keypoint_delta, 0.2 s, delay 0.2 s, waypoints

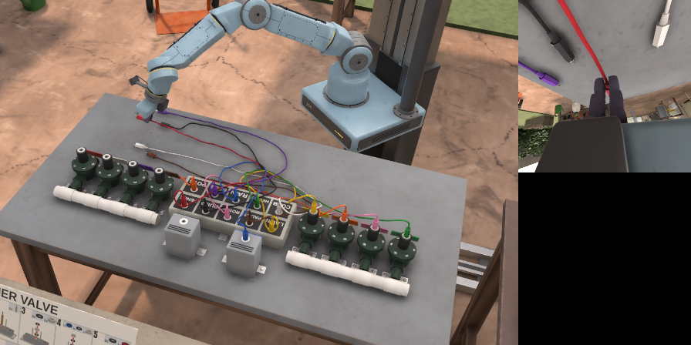R -314 1213 1500, -31 95 3, -40 -10 -91, 6. Base. Camera 1268, 2 69 72, 100 -3 0

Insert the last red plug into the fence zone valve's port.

R498474506500501472502498485 B500500500
